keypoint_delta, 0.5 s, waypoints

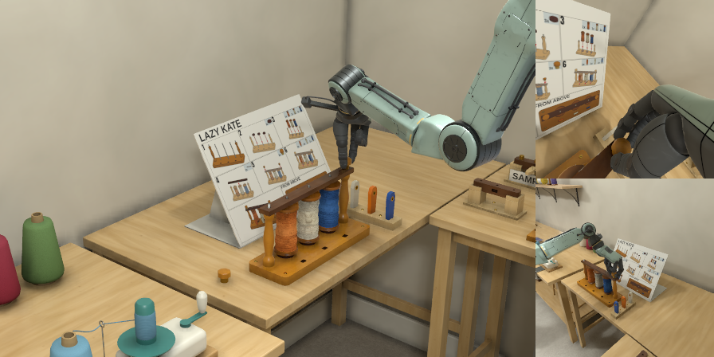R 197 816 2040, -1 100 0, 28 0 96, 18, tips 19 37 148, 32 74 150, 7 75 150, -14 51 67. Base. Camera 1013, 0 39 92, 100 -1 0

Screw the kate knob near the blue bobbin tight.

R499500502495500523512500474t505536485i497483493m500483493r500500500 B500500500
